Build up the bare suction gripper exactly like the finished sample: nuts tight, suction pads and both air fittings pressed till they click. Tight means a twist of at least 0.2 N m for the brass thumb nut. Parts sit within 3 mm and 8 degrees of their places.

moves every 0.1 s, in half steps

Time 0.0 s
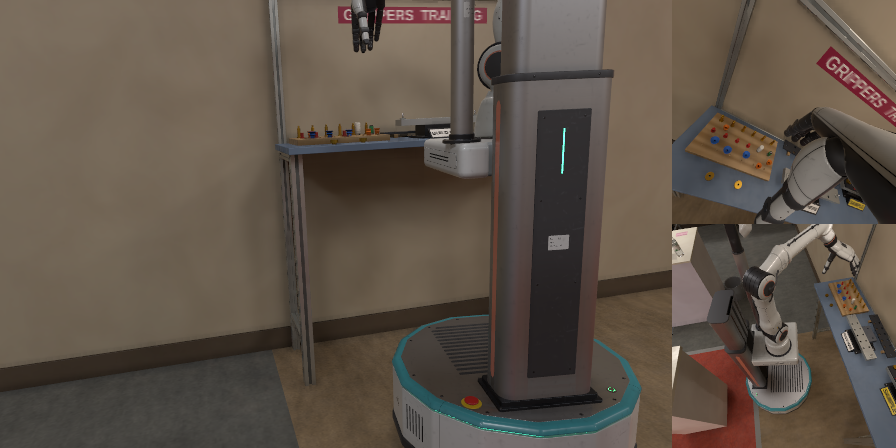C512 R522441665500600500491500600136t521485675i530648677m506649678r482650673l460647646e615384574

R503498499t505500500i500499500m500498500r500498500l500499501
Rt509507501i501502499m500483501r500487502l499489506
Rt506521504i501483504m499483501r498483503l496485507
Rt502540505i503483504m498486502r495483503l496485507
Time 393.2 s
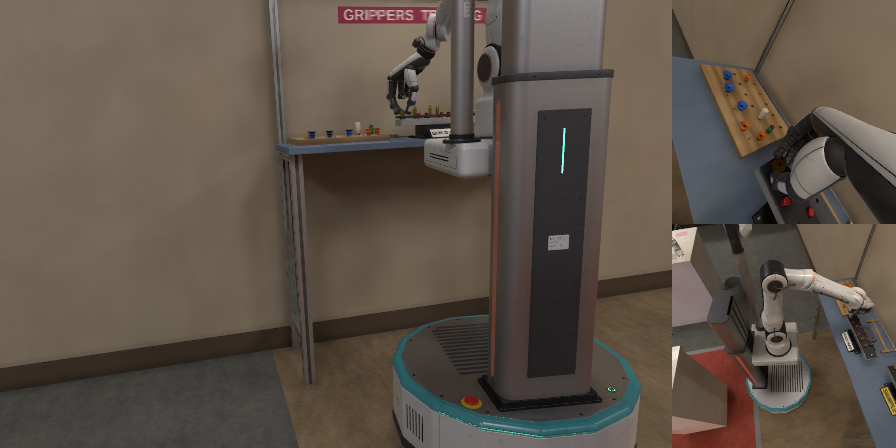C512 R558494696499600501429498570020t521542677i534584678m509583678r486557594l470555585e607384586

R501500498500536500500t501514497i499494498m500495498r500500498l500500499
R504500497500536500500t503529491i498487495m499489494r500500496l500500496
R502500496501534498500t504539485i497481493m499483490r500500496l501500496
R501498498503530499500r500500496l501501496
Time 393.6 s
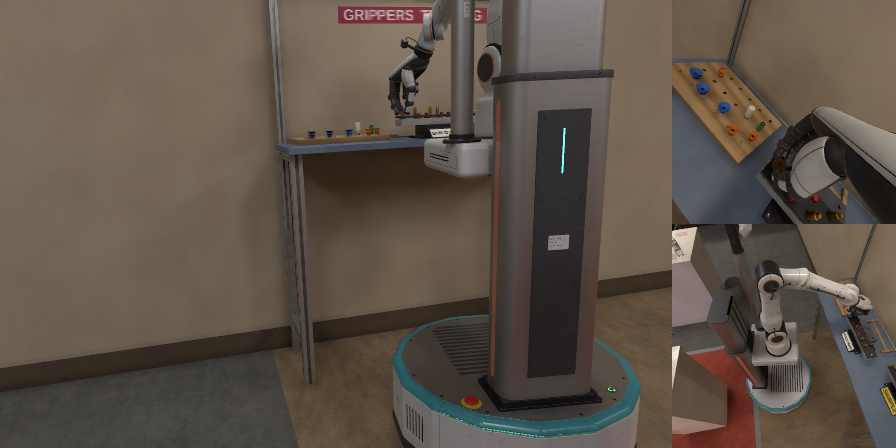C512 R558494696499600501450499586014t521547676i535582678m508581677r486557590l470556581e608383581

R500498500503530499500t505536486i495480493m499483492r500500496l501501496
R500498500500530500500r500501496
R500498500500528500500i495480492r500501496l500501497
R500498500501530498500r500501496l500501497
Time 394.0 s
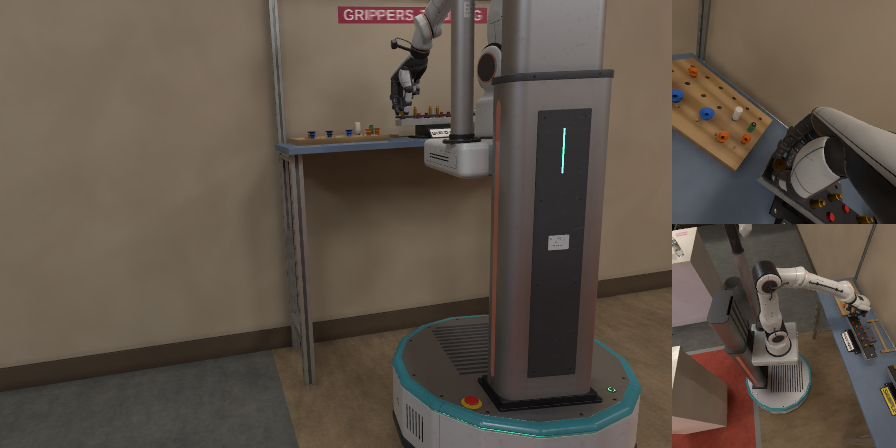C512 R558494696499600501470498595013t520547676i534582678m507579677r486557586l470557577e608383579

R500498500501532498500
R500498500501534498500t506537485m501485492r499501496l500501497
R500498500501536498500
R500498500501538498500
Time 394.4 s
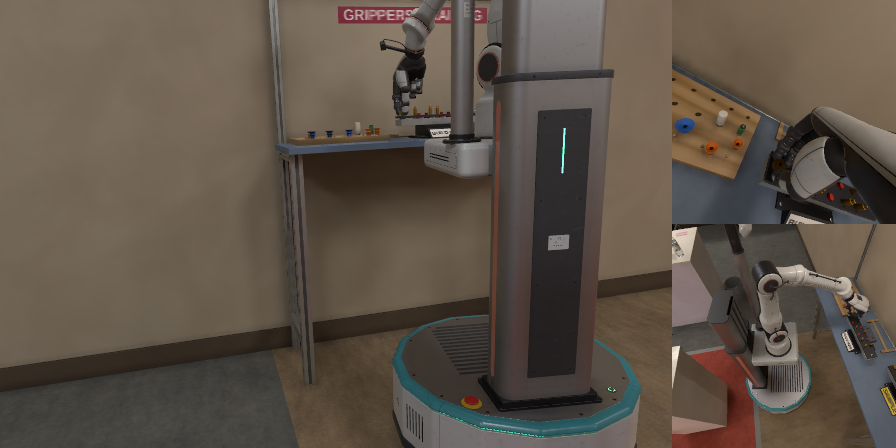C512 R558494696499600502495498600013t520546676i534582678m509580677r486558581l469558574e608383580

R500498500500538500500t507537485r500502498l500501498
R500498500498538499500
R499498502499538497500
R499498502501530498500
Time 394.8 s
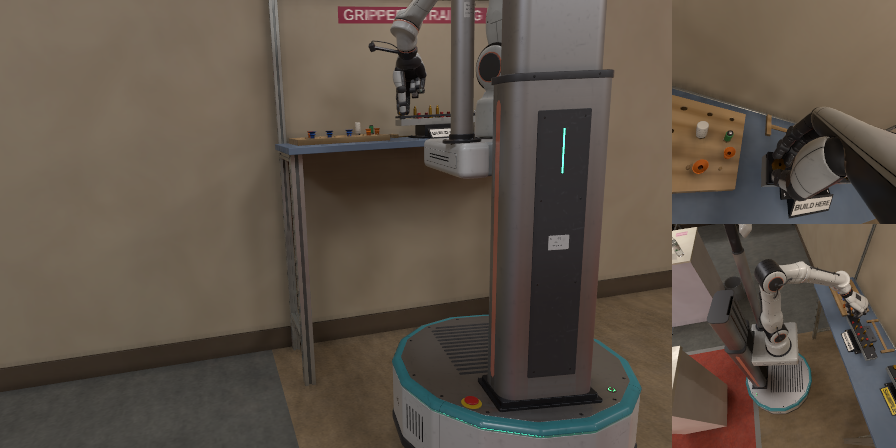C512 R558494696500600502524498597013t521546676i534582678m509580677r486560579l469559572e605384584

R499496502501516498500
hold
hold
R503498499500500500500m498485493r499502500
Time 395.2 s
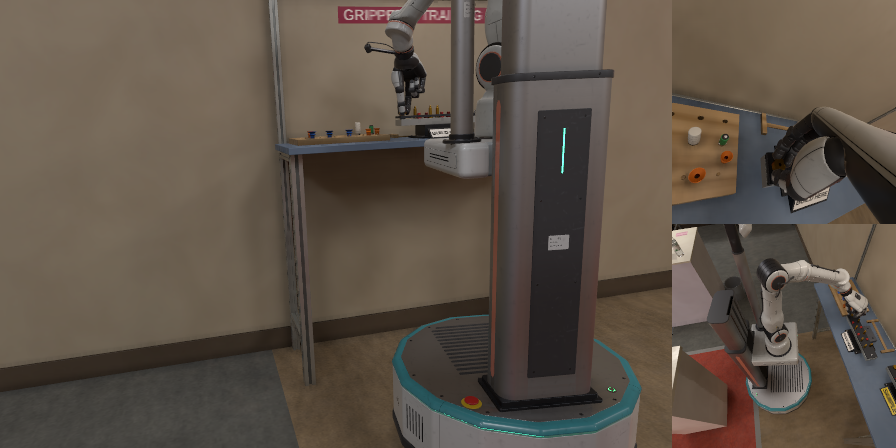C512 R558494696501600502531498595013t521546676i534582678m509580677r486560579l469559572e604384585

hold
hold
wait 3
R503498499
hold
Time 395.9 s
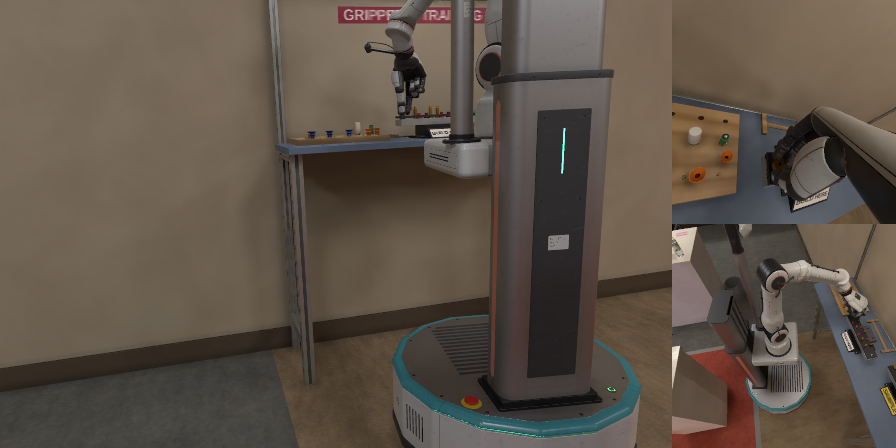C512 R558494696501600502531498595013t521547676i534582678m508579677r485561580l469559572e604384585

Ri495479491m500487493
Rt503519494i498489496m500493497r501500500l499500500
Rt499500500i500499500m500499500
Rt500499500i500501500m500501500
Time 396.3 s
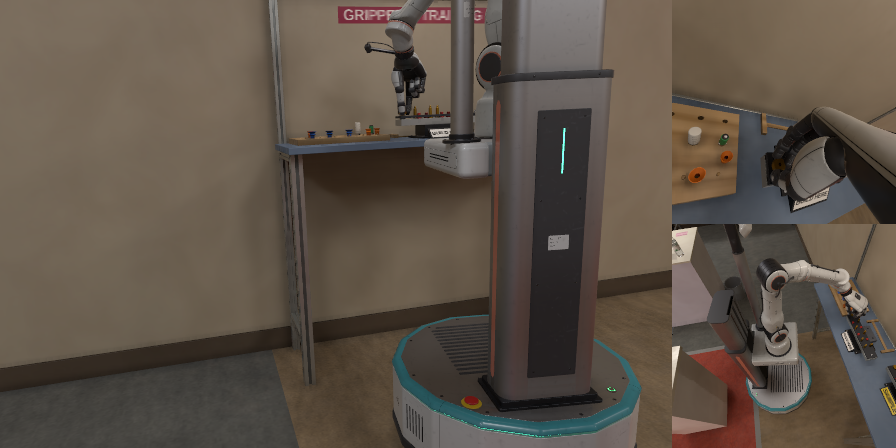C512 R558494696501600502531498595015t521545676i535583678m508580678r486561580l468559572e604384585

Rt500499500i500502500m500502500
Rt500499499i500502499m500502499r499500500l501500500
Rt500498500i500502500m500503500
Rt500493500i500509500m500512500r500497504l501500503
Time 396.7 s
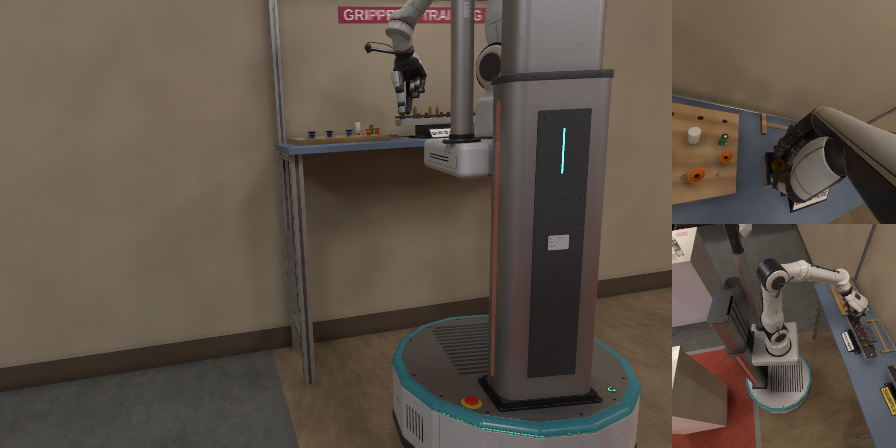C512 R558494696501600502531498595021t521543676i535586678m508583677r486561580l468559572e604384585

Ri499509500r500498504l502497507
Rt500497500i499506500m501508500r500497509l502496506
Rt500501500r500500506l501499505
R500494500r500499504l500500504
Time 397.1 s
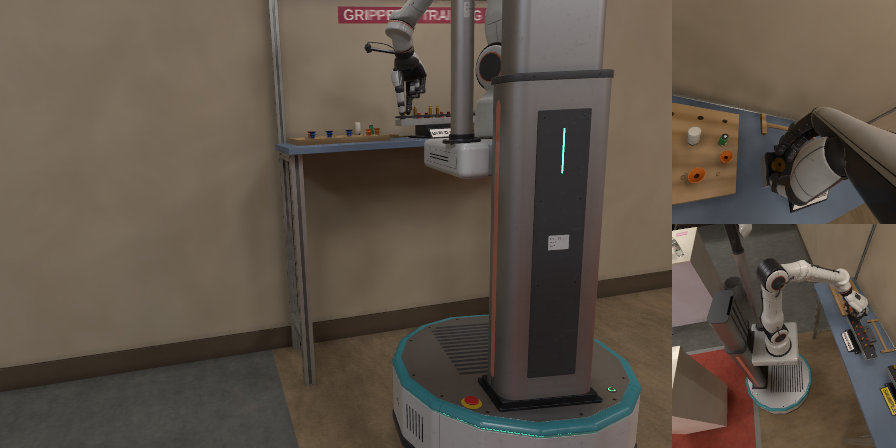C512 R558494696501600502531498595033t521539676i534594678m509593677r486558588l469556579e604384585

R499486502r500500503l500500504
R499478502r500500503
R500472500r500500503l501500502
R503474499r500500503l501500502
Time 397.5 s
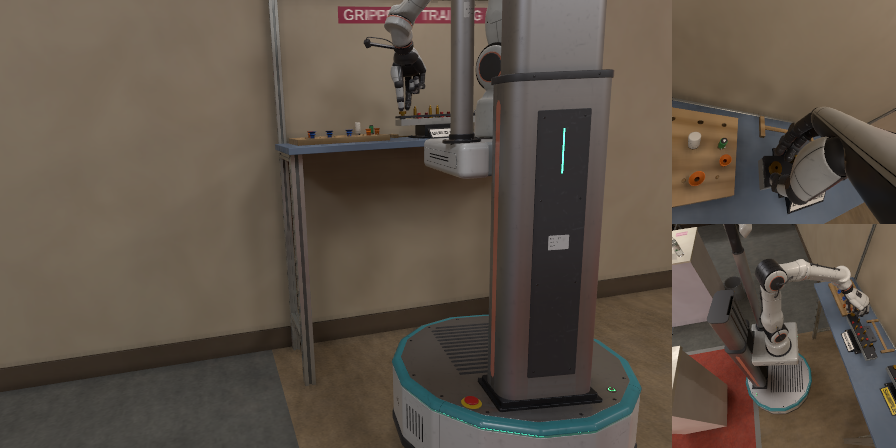C512 R558489696501600502531498595033t521539676i534594678m509593677r486558592l469556583e605384584

Rr500499502
Rr500499502
hold
hold
R501498498500492500500t500501500i500499500
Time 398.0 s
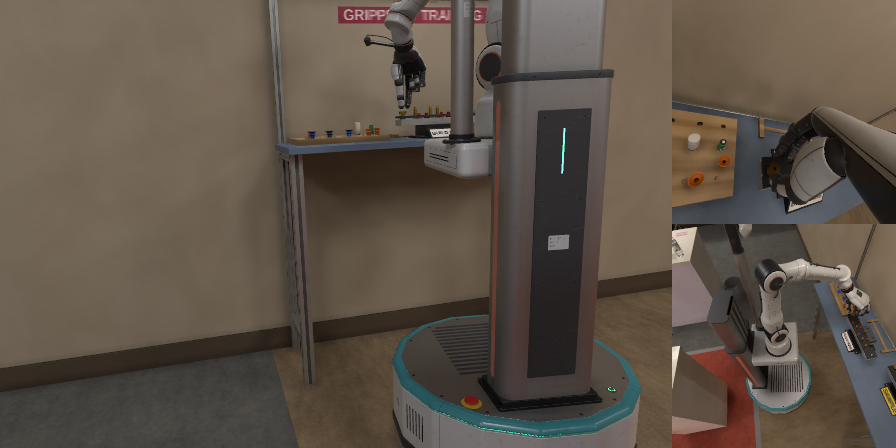C512 R558488696501600502531498595033t521539676i534594678m509593677r486557594l470556584e606384583

R501498498500484500500t501507498i500496499m500497499r500500498l500500499
R503498499499474502500t500501500i500499500m500500501r499500500l500499500
R503500499499468502500t500507498i500496499m500497499r500500498l500500498
R503498499502470501500t501512497i499494498m500495498r500500496l501501496
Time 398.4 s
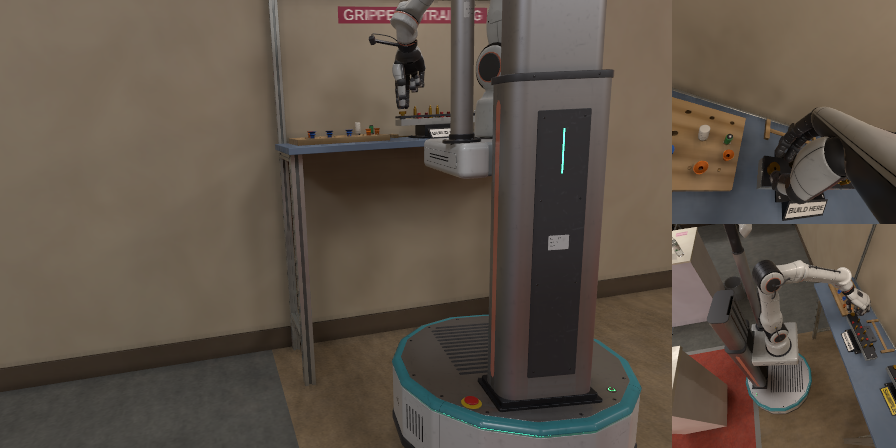C512 R558488696501600501513499599028t522543676i534591678m509592677r486557593l469555584e607383580

R501498498502476501500t500498501i500501500m500499500r500500501l501500501
R501498498502478501500t500500501i500499500m500499500r500501500l501500500
R503498499501480503500t499491503i501505502m500504502r500500503l500500503
R503498499499480502500l500500502
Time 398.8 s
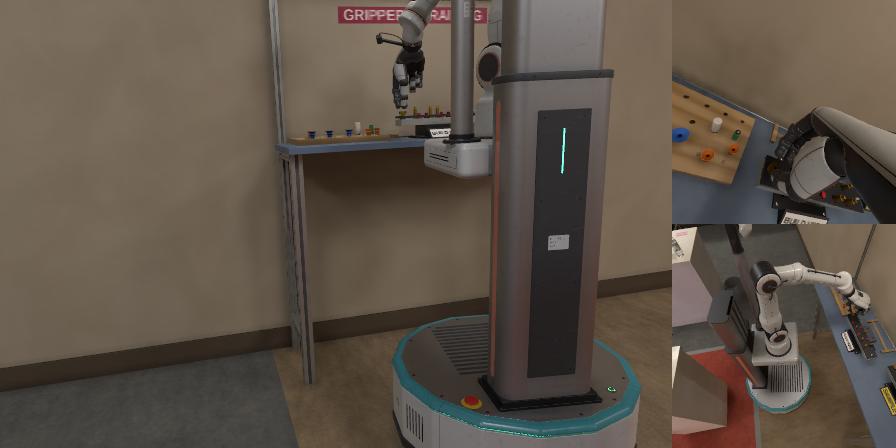C512 R558488696500600502496498600023t522545676i533589677m509589677r486557592l470556583e609383578

R501500498500480500500
R501500498502480501500
R503500499501480503500t500499500
R503498499499480502500
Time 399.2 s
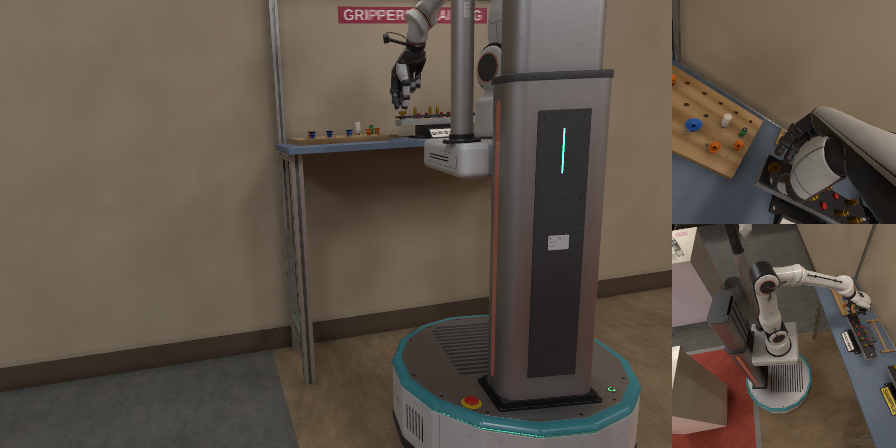C512 R558489696500600502480498598029t521541677i534592678m509592678r486557594l470556585e609383577

R503498499500480500500
R503498499500480500500
R503500499499478502500
R500500500499478502500
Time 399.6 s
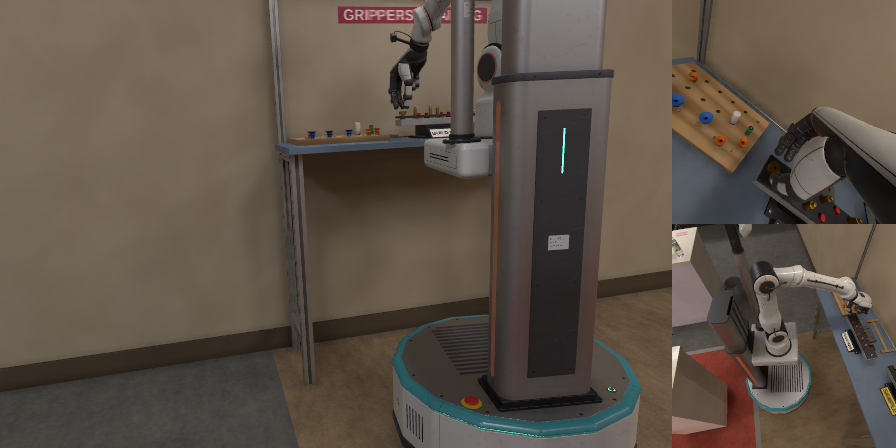C512 R558489696500600501465499594030t521541677i534592678m509592678r486557594l470556585e609383577

R501500498502480501500
R501500498502480501500
R503500499499480502500
R503500499499478502500
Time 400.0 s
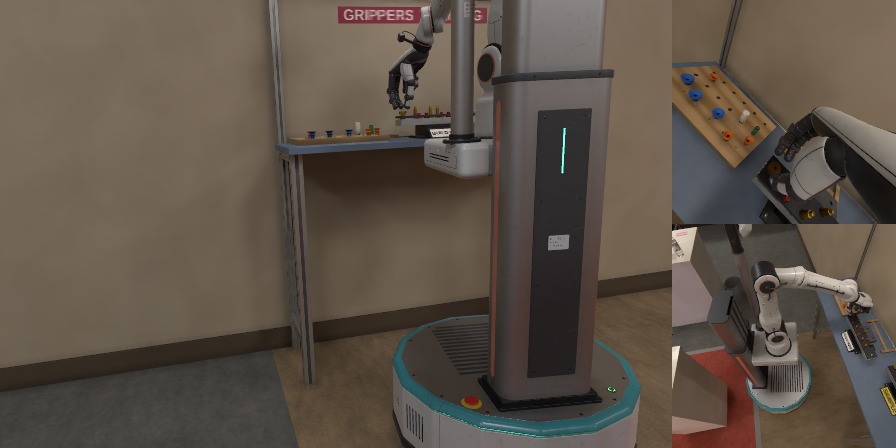C512 R558489696499600502450498587030t521541677i534592678m509592678r486557594l470556585e609383579

R503498499500480500500
R501498498500480500500
R501500498499478502500
R503502499499472502500
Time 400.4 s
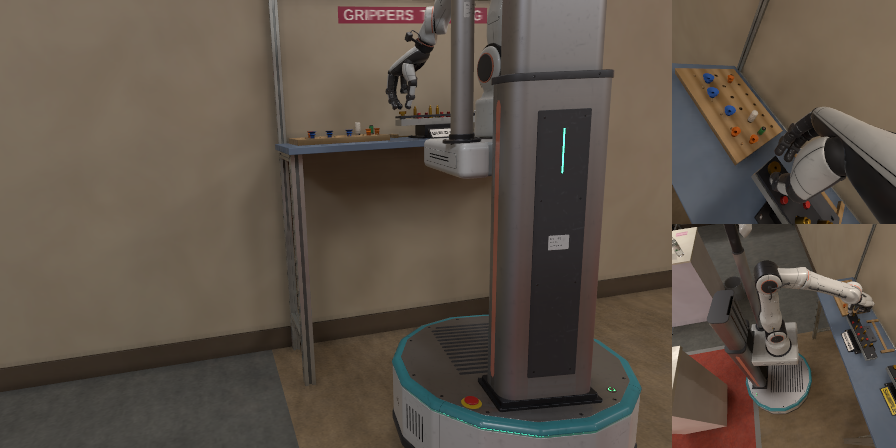C512 R558489696499600501437498578030t521541677i534592678m509592678r486557594l470556585e608383581

R503504499500468500500
R502514501500478500500
R501526498499490502500
R501520498
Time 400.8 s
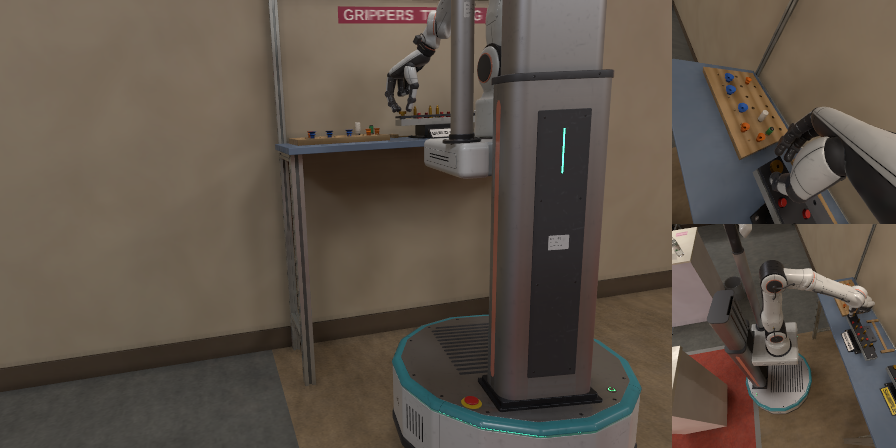C512 R558492696499600501425498566030t521541677i534592678m509592678r486557594l470556585e607384586

hold
hold
R504500497t500503500i500496500m500498500
R504502497501502498500t500505500i500494500m500495500
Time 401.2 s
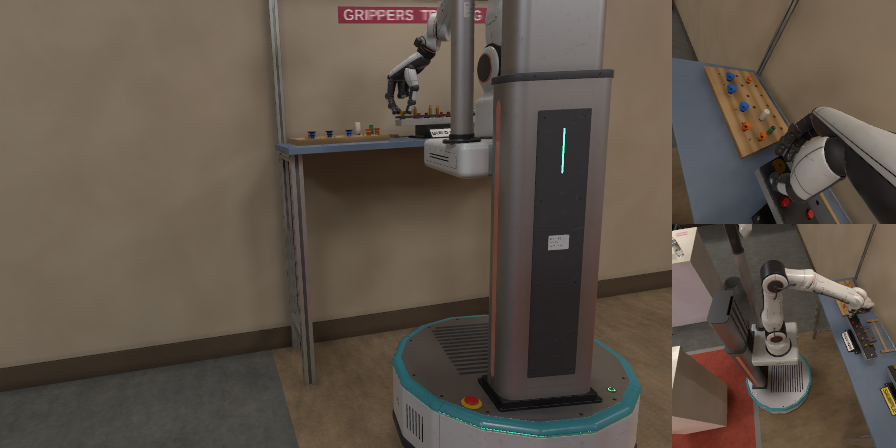C512 R558493696498600501425498566029t521541677i534592678m509592678r486557594l470556585e607384587

Rt500505500i500494500
Rt500505500i500494500m500495500
Rt500499500i500494500m500495500
R500498500500502500500t500499500i500498500m500495500
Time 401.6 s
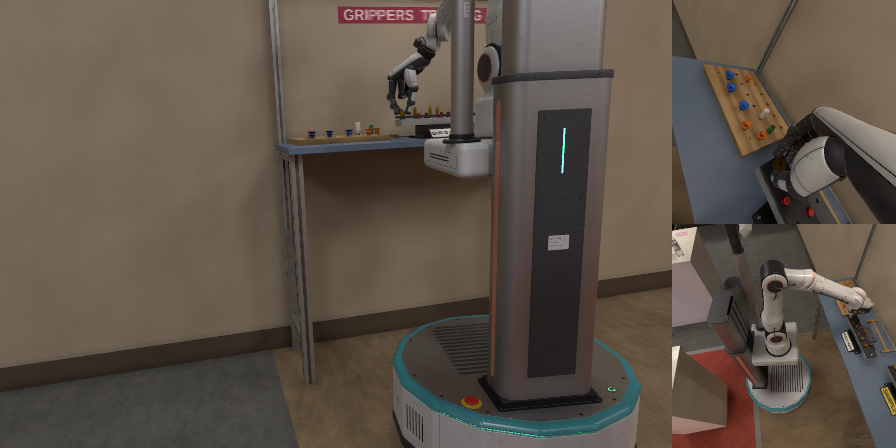C512 R558494696499600501425498567019t521545677i534585679m509585678r486557594l470556585e607384586

R500498500500516500500m500499500
R503500499500530500500t501517495i498492497m500495497r500500498l500500498
R504500497500536500500t503532489i497485494m499489494r500500496l501500496
R501498498500536500500t505541484i496479492m499483492r500500496
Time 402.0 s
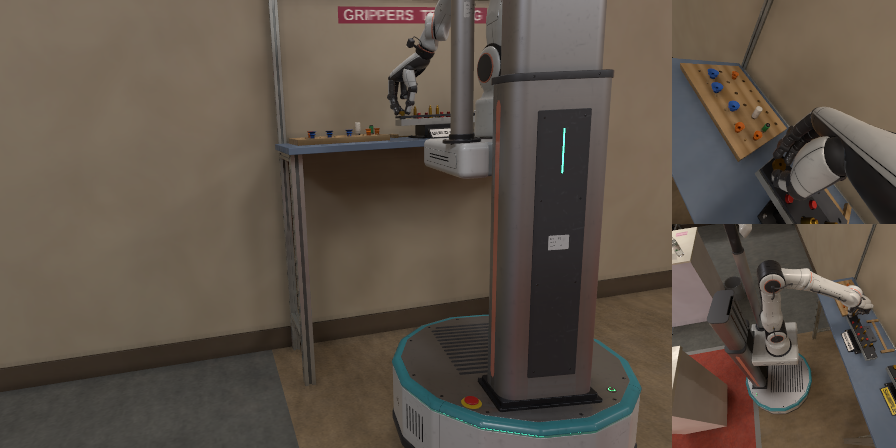C512 R558494696499600501439499579015t520547676i534583678m509583677r486557592l470556583e608383583

R500498500501534498500r500500496l501501496
R500498500501532498500r500500496l501501496
R500498500501530498500r500500496
R500498500501528498500t507538484r500501496l500501497
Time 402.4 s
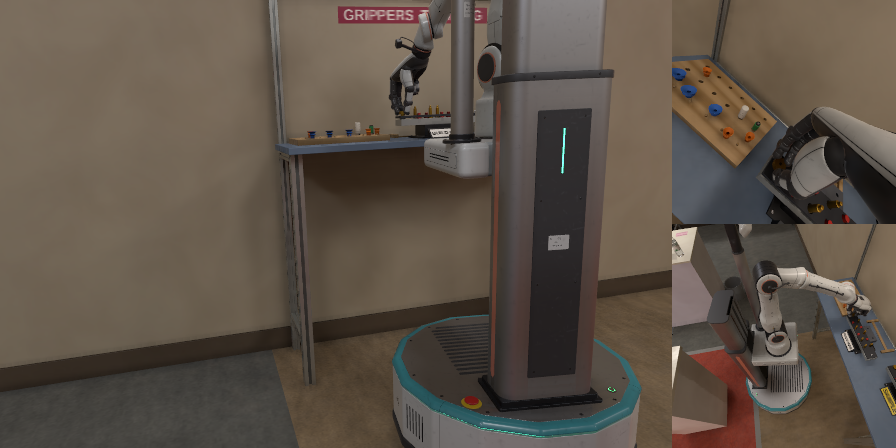C512 R558494696499600501461499592013t519548676i535582678m509582677r486557587l470557578e608383580

R500498500501528498500t508538484r500501496l500501497
R500498500500530500500
R500498500500532500500r499501496l500501497
R502498501501534498500
